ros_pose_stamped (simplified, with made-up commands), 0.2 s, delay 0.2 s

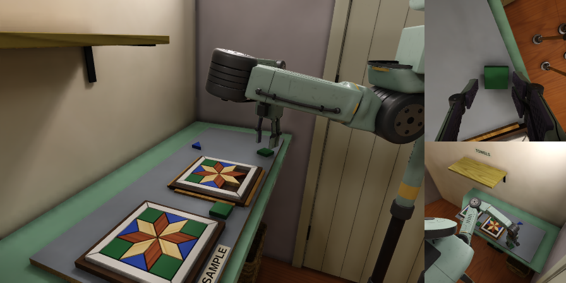R 531 -225 820, 0 0 -100, -91 42 0, 54. Base. Camera 371 670 1164, 36 -86 -37, -92 -39 2
pose: {position: {x: 0.5315, y: -0.2255, z: 0.8203}, orientation: {x: 0.540, y: -0.842, z: -0.001, w: 0.001}}
gripper: {position: 0.0542}
base: {forward: 0.0000, left: 0.0000, turn_left: 0.000}

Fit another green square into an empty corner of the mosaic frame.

pose: {position: {x: 0.5299, y: -0.2244, z: 0.7984}, orientation: {x: 0.540, y: -0.842, z: -0.001, w: 0.001}}
